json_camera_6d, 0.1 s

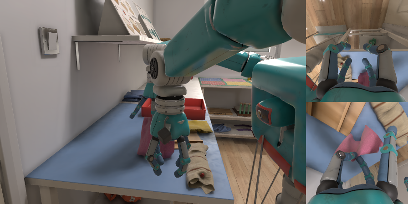R 9 56 730, 0 97 24, -18 23 -96, 0, tips 0 -7 120, 83 0 119, 0 6 120, -84 0 118. L 35 140 469, 0 97 24, -82 14 -56, 43, tips 0 29 123, 28 0 123, 0 -28 123, -28 0 123. Base. Camera 371, 0 -97 -24
{"right": {"position": [0.009, 0.056, 0.730], "rotation": [0.984, 0.047, -0.172, -0.178, 0.232, -0.956], "gripper": 0.000, "thumb": [0.000, -0.007, 0.120], "index": [0.083, 0.000, 0.119], "middle": [0.000, 0.006, 0.120], "ring": [-0.084, 0.000, 0.118]}, "left": {"position": [0.035, 0.140, 0.469], "rotation": [0.572, 0.193, -0.797, -0.820, 0.138, -0.555], "gripper": 0.043, "thumb": [0.000, 0.029, 0.123], "index": [0.028, 0.000, 0.123], "middle": [0.000, -0.028, 0.123], "ring": [-0.028, 0.000, 0.123]}, "base": [0.000, 0.000, 0.000]}

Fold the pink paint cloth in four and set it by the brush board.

{"right": {"position": [0.012, 0.060, 0.740], "rotation": [0.984, 0.046, -0.173, -0.179, 0.232, -0.956], "gripper": 0.000, "thumb": [0.000, 0.008, 0.110], "index": [0.085, 0.000, 0.117], "middle": [0.000, -0.017, 0.103], "ring": [-0.085, 0.000, 0.118]}, "left": {"position": [0.035, 0.140, 0.469], "rotation": [0.572, 0.192, -0.797, -0.820, 0.138, -0.555], "gripper": 0.044, "thumb": [0.000, 0.029, 0.123], "index": [0.028, 0.000, 0.123], "middle": [0.000, -0.029, 0.123], "ring": [-0.028, 0.000, 0.123]}, "base": [0.000, 0.000, 0.000]}
